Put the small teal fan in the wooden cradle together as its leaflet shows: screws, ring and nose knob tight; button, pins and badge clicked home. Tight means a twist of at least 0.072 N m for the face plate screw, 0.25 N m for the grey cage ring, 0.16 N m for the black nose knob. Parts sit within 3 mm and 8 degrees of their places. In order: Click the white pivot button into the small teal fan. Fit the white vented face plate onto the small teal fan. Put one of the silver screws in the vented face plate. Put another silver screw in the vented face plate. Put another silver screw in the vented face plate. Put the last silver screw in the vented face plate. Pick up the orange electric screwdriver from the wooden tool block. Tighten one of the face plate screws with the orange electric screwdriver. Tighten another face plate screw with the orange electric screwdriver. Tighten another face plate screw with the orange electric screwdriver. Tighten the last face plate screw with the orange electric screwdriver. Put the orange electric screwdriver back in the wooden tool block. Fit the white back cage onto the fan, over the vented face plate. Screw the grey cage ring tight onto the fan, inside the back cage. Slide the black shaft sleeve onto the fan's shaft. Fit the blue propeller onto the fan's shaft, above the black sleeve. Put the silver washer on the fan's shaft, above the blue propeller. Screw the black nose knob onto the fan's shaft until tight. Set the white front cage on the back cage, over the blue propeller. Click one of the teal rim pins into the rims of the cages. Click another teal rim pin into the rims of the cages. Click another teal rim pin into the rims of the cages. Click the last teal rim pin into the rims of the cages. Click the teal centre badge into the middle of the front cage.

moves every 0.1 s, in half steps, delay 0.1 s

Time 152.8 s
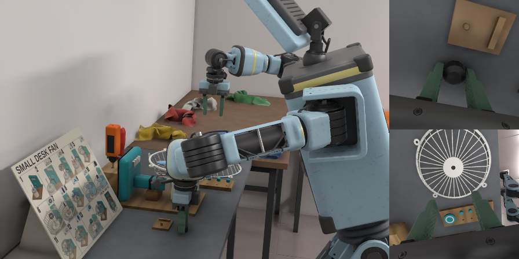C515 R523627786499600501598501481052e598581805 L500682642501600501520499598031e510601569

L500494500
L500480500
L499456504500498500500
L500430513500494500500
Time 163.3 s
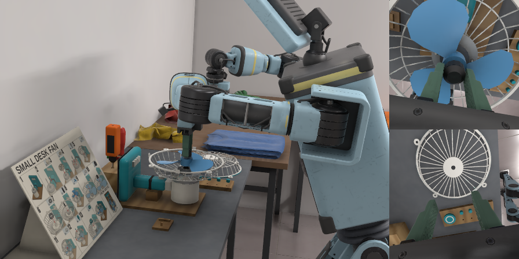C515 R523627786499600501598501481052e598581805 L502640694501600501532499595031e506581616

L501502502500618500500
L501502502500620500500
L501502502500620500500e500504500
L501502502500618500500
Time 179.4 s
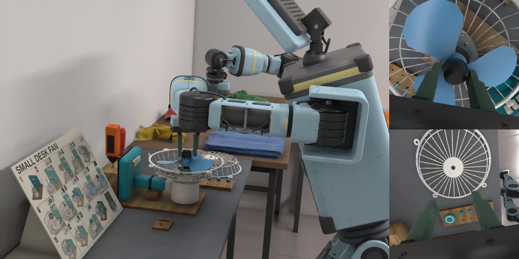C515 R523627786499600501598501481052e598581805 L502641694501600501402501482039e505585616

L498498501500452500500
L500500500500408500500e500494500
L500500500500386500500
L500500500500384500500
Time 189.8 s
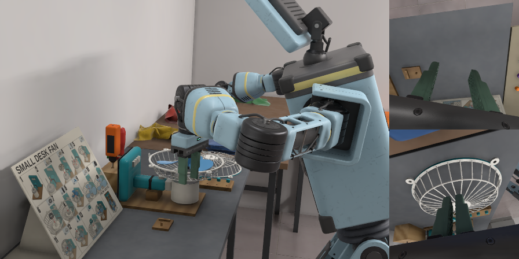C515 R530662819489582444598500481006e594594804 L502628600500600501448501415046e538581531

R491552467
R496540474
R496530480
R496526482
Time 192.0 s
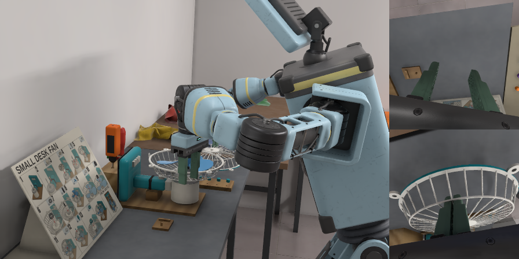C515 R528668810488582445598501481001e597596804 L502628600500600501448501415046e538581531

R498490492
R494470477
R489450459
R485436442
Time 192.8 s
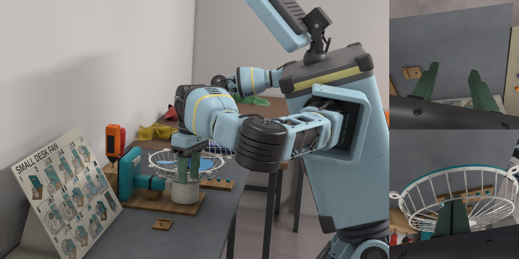C515 R524649793488583445598501480001e604590806 L502628600500600501448501415046e538581531

R483430428496500499500e496482501
R482434426
R479442423498500501500
R478454414
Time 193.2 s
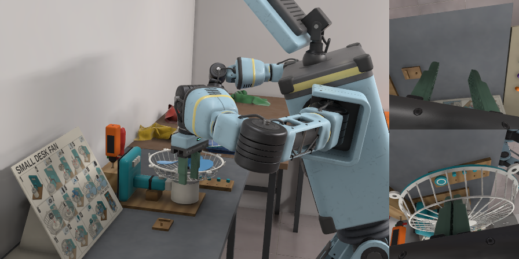C515 R520634777488582444598501480001e604587806 L502628600500600501448501415046e538582531

R477466411
R476472407
R476474407e458488493
R476474407
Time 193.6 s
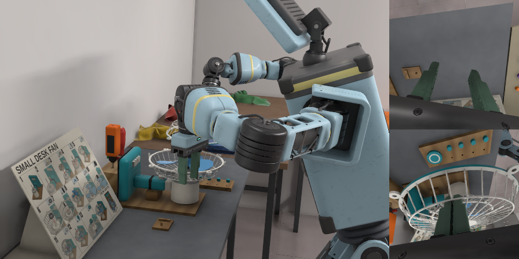C515 R515627757488582444598501480001e598585805 L502628600500600501448501415046e538582531

R476476407
R477480404
R477488402498500501500
R475496403e438488476
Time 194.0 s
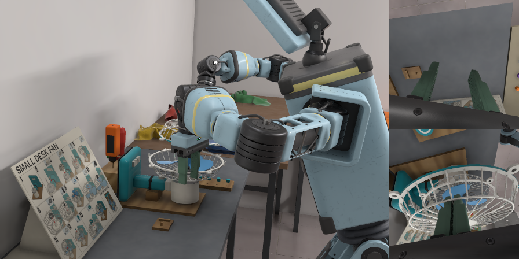C515 R509623737488582444598501480001e587583802 L502628600500600501448501415046e538582531

R477502409
R480506420
R486508437
R491506459
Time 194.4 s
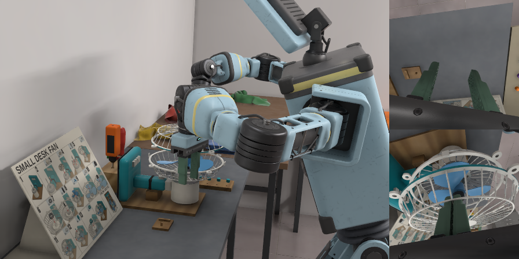C515 R505624718488582444598501480001e573581797 L502628600500600501448501415046e538582531

R495504478
hold
hold
hold
R502518499498504501500
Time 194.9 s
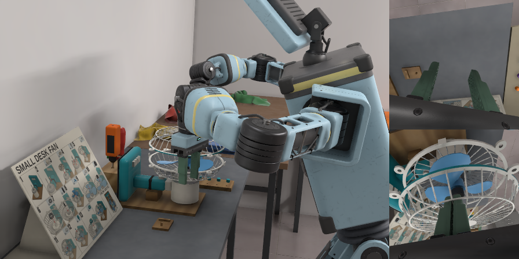C515 R504624714488582444598501480001e569581795 L502628600500600501448501415046e538582531

R504536499498506501500
R504544501500504500500
R503538501
R502528499
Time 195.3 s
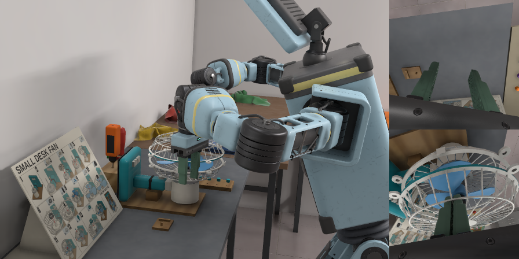C515 R504631714486582444597501477001e570584795 L502628600500600501448501415046e538582531

R500518500
R500516500
R500514500
hold
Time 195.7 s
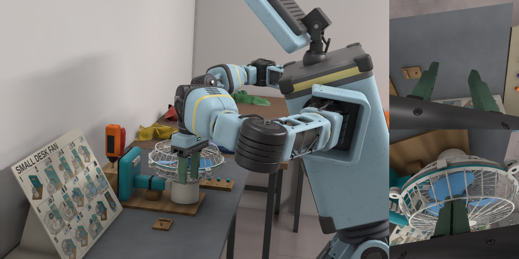C515 R504636714486582445597501477001e570586795 L502628600500600501448501415046e538582531

hold
R500500500
hold
R500500500500500500510
R500500500500500500507
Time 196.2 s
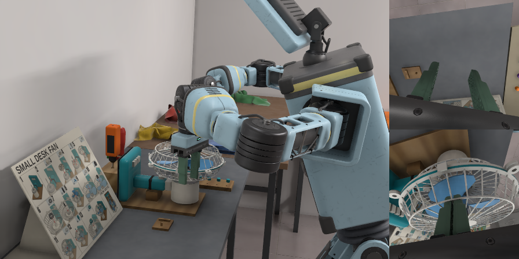C515 R504637714486582444597502477002e570587795 L502628600500600501448501415046e538582531

R501496502
R505476515e516484510
R512460532502496499500
R535474541515476499500
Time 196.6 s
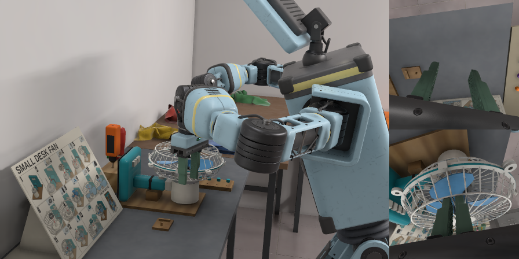C515 R505633716486582445597502477006e571585796 L502628600500600501448501415046e538582531

R558504542527454498500
R567538543533442498500
R567560543534440501500
R565572544533442504500
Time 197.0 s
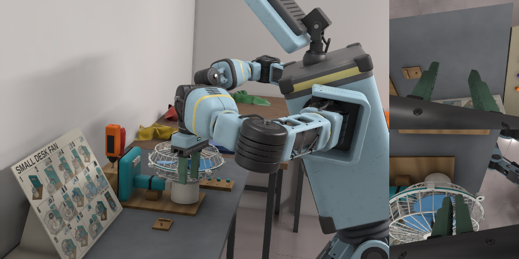C515 R517637725503592460599502512006e574583797 L502628600500600501448501415046e538582531

R560572543532444508500e510506505
R559572544531444511500e515506508
R554570543528444514500e522512510
R548564539524450515500
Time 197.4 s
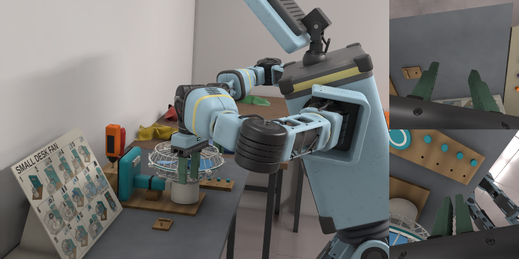C515 R530652735508599485585501552006e577585799 L502628600500600501448501415046e538582531

R542552533520458515500
R530538522514470510500
R516522511509482508500
R506510504
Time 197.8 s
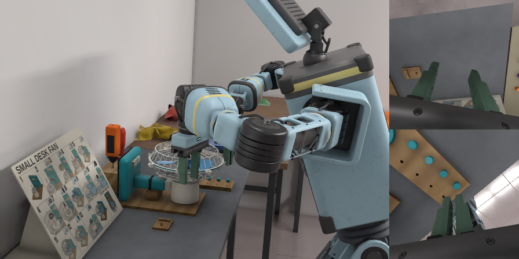C515 R538663741500600499567500574006e582589801 L502628600500600501448501415046e538582531

hold
R501500502500500500500
hold
R500502500500500500519
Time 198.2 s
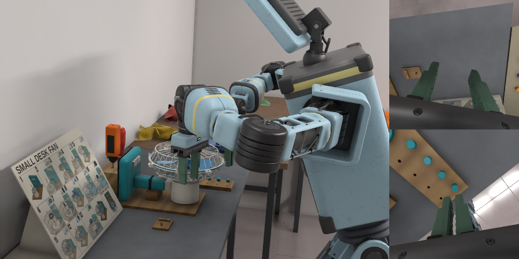C515 R538663741499600500566500575006e583589801 L502628600500600501448501415046e538582531

R500518500
R500536500
R500546500
R500550500
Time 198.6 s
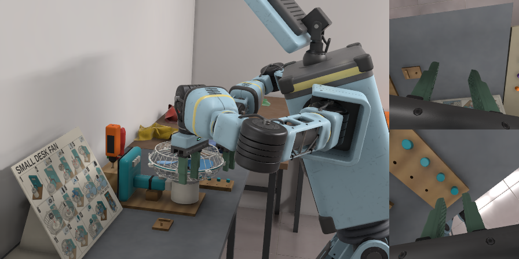C515 R538669741499600500566500575025e583591801 L502628600500600501448501415046e538582531

R500548500
R500542500
R500524500
hold
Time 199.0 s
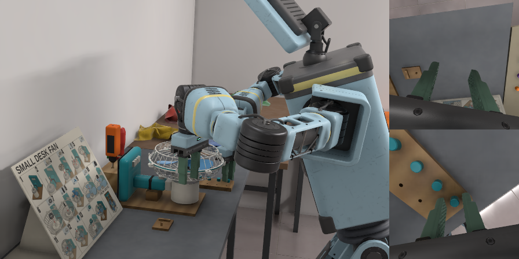C515 R538678741499600500566500575025e581595800 L502628600500600501448501415046e538582531

hold
R500500500
hold
R500500500500500500481
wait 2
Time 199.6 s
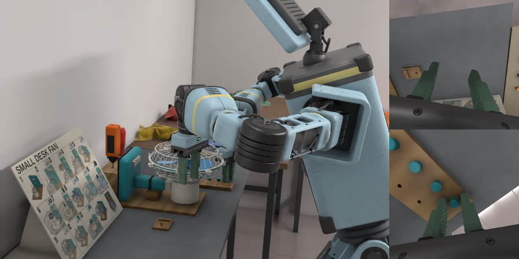C515 R538679741499600500566500575014e581596800 L502628600500600501448501415046e538582531

hold
R500486500e501490502
R500462500e503478503
R498442492e501472504
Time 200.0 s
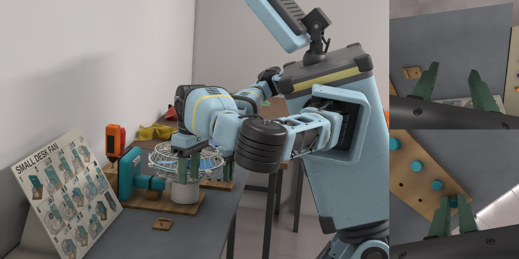C515 R538676741499600500566500575013e581595800 L502628600500600501448501415046e538582531

R493430477500502500500
R488424458500506500500
R484422444499506498500
R481422437499506498500
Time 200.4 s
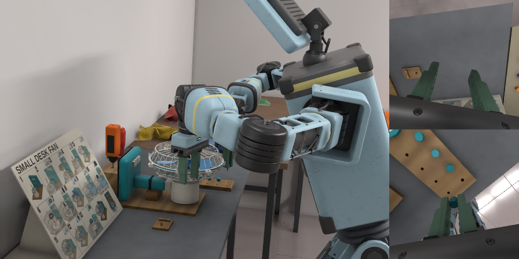C515 R536661735498600500568501573013e578589799 L502628600500600501448501415046e538582531

R481422435500508500500
R483424434500508500500e439458461
R482426432500508500500e440452457
R479430429500508500500
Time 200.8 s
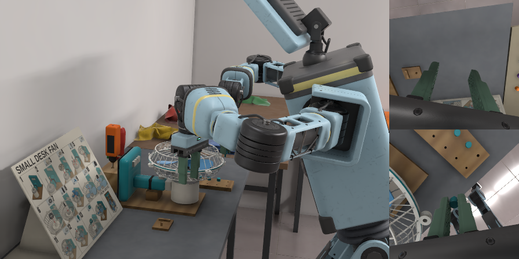C515 R532644721499600500572501569013e565582792 L502628600500600501448501415046e538582531

R477438423500508500500
R475446416500508500500
R475458409500510500500
R473472406500510500500e439472417
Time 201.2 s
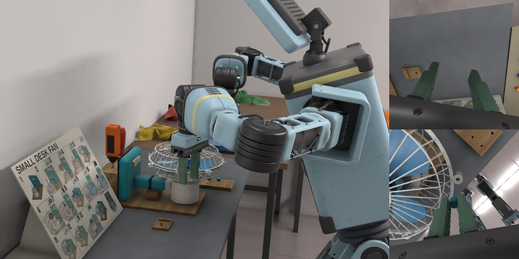C515 R527631703499600501576500565013e551573779 L502628600500600501448501415046e538582531

R473484404498510501500
R472496402498512501500
R472506402498512501500
R473518410498510501500
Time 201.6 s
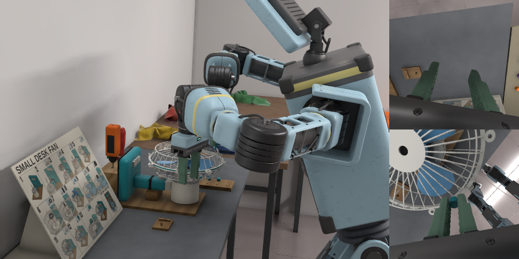C515 R521628682499600500582500558013e538569760 L502628600500600501448501415046e538582531

R478530425500508500500
R485534446501506502500
R489528468e489508468
R495516485498502501500
